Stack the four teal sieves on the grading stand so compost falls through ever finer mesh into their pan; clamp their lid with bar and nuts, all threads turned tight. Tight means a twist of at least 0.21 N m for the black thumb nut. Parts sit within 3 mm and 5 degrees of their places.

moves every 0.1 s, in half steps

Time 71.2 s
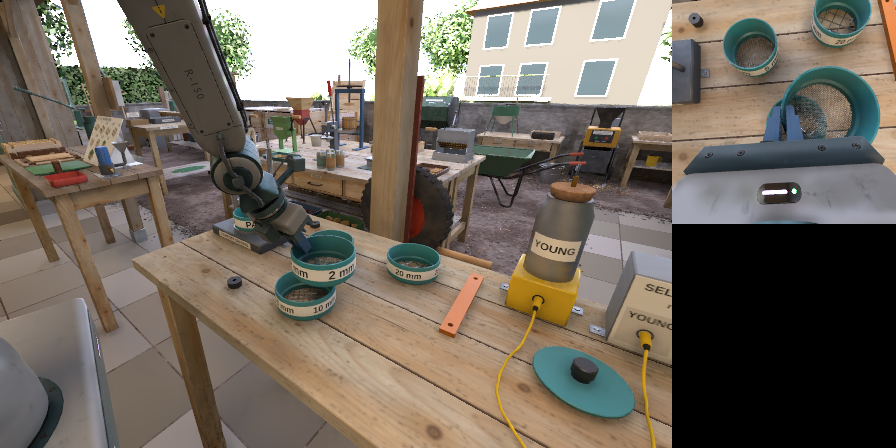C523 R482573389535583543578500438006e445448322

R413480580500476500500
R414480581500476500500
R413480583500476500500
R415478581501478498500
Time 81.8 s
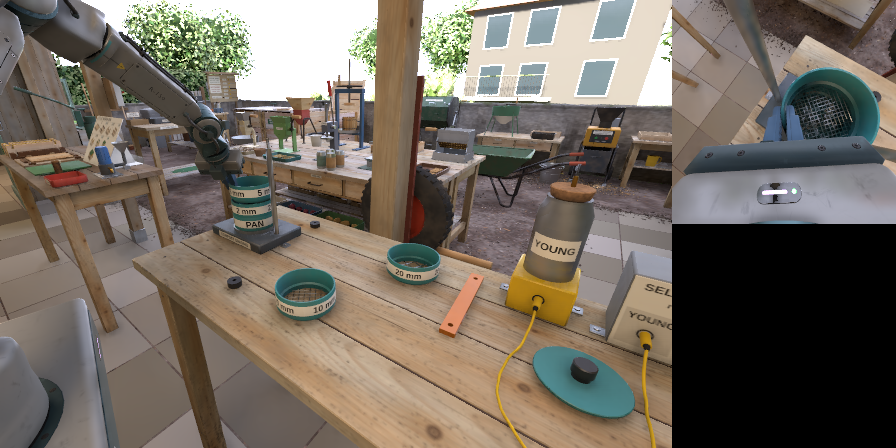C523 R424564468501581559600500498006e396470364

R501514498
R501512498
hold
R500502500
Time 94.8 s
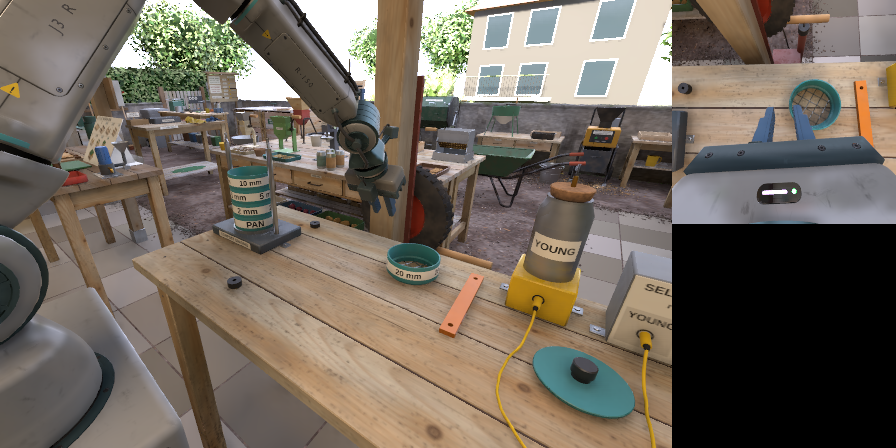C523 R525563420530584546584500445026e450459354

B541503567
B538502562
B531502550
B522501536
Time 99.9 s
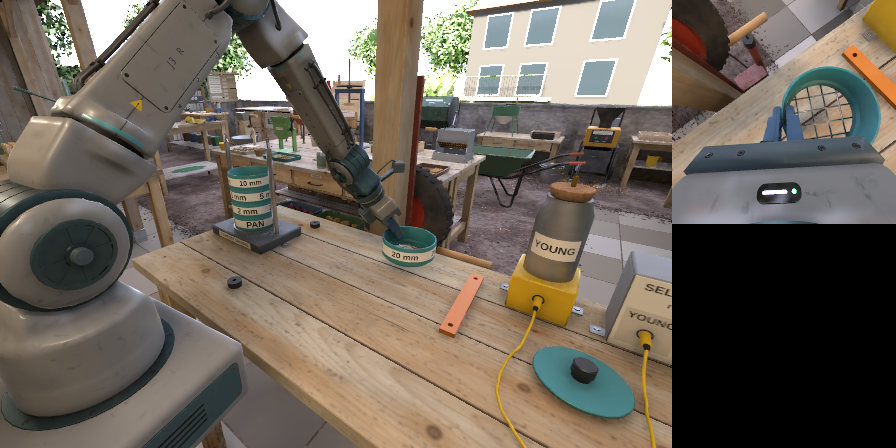C523 R535581425554581520535500406006e461467379

R405442512500478500500e440442463
R393454515500476500500
R392456514498476501500
R394454510498476501500
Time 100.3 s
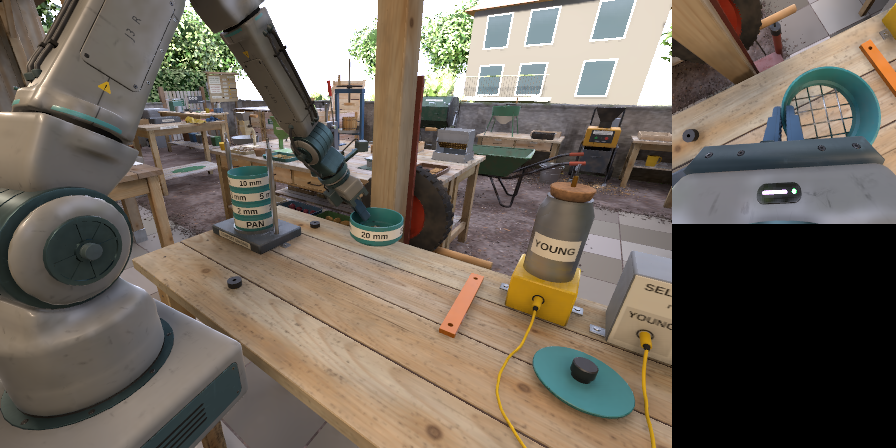C523 R513570428550582529550500414006e448456371

R395454511500476500500
R392454514500474500500
R392456514500474500500
R393454513500476500500
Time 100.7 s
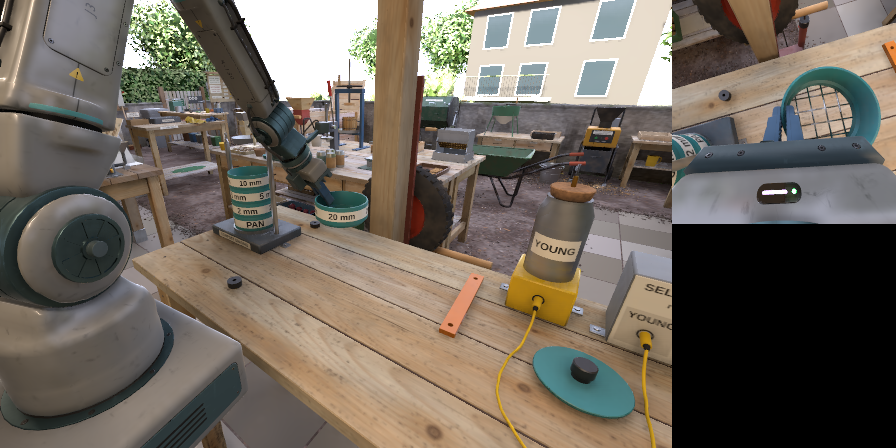C523 R491561430544581538565500424006e439447360

R395454514500476500500
R393454515500476500500
R393454513500476500500
R393454513500474500500
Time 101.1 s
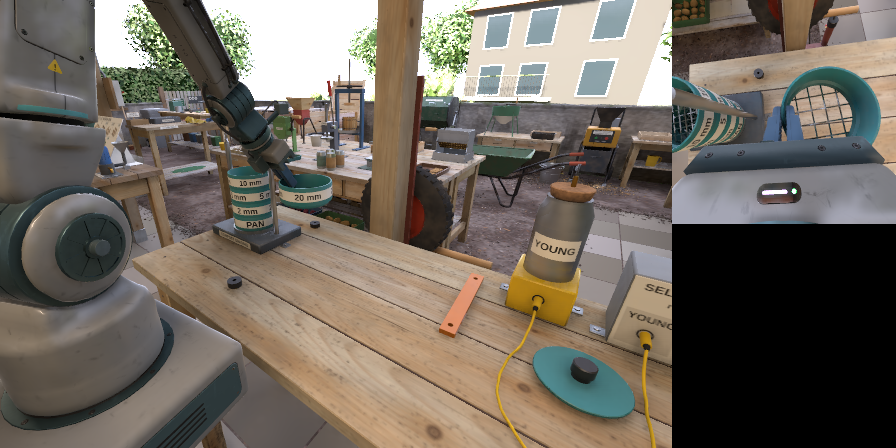C523 R469551433537581545577500437006e433442348

R392454514500474500500
R392454514500476500500
R392452514500476500500
R393454513500476500500
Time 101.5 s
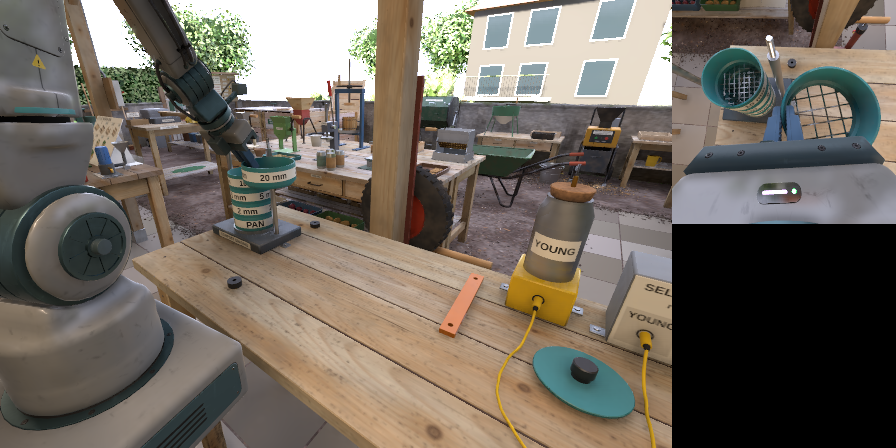C523 R446541436529581551587500451006e429439338

R393454513500476500500
R392454514500474500500
R393456520500472500500
R412470544500470500500
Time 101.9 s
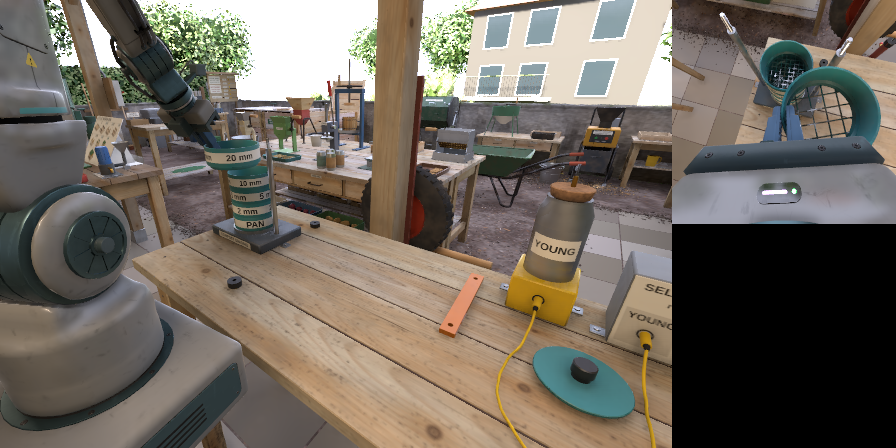C523 R424532439518581555595499469006e426438333

R436490573500468500500
R474516596500468500500
R507532601500472500500
R525536589501478502500
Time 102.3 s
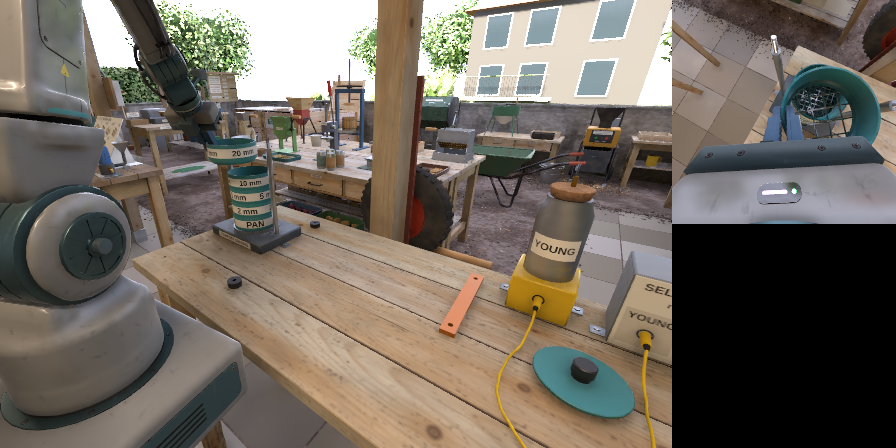C523 R419536458506582557600499490006e429442348

R531532573501482502500
R529524551502486499500
R525518534502490499500e536518534
R514510517e525510517
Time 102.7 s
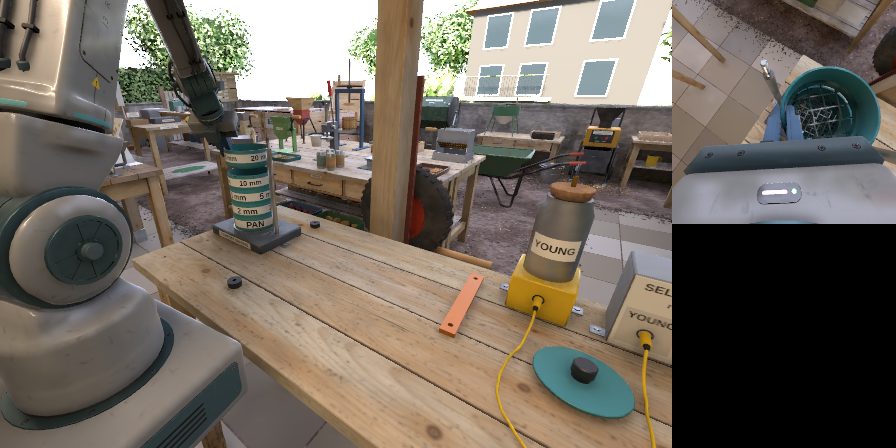C523 R424541468500582558600500500006e437447360

hold
hold
hold
hold
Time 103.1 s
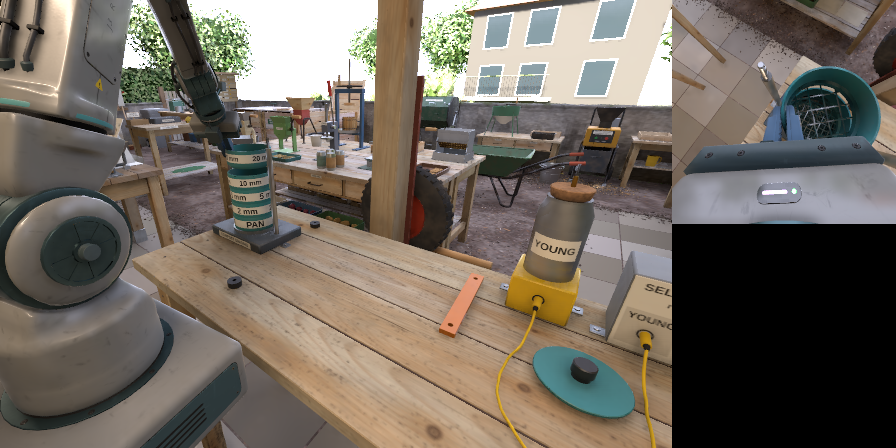C523 R424541468500581558600500500006e438447361

R498506494
R495512489
R496516491
R500520493
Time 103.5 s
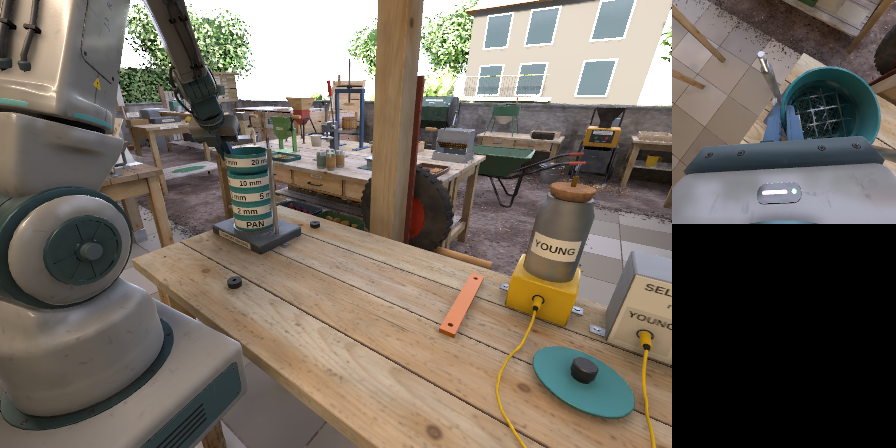C523 R423544467500581558600500499006e437447361

R499520496
R499516498
hold
R500504500
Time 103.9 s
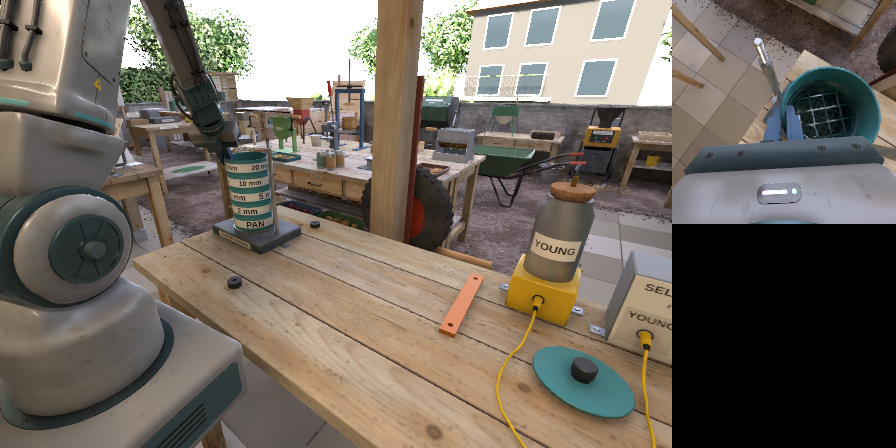C523 R423547467500581558600500500006e436448362

R502500499
hold
R500500500500500500519
hold
hold
